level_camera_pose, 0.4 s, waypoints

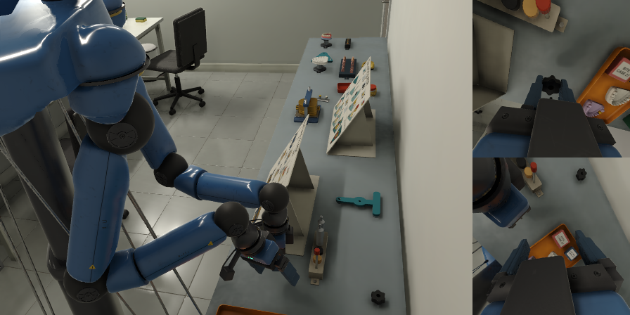R 26 805 723, 40 91 12, 73 -24 -63, 94. L 34 890 841, -1 100 1, -9 0 -100, 35. Base. Camera 1823, -5 54 84, 100 9 0
R507701431540591512573476437094 L508722460499600501491500400035 B500500500

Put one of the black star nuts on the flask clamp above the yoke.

R540715434540591512552488416054 L479712480510599503513502401024
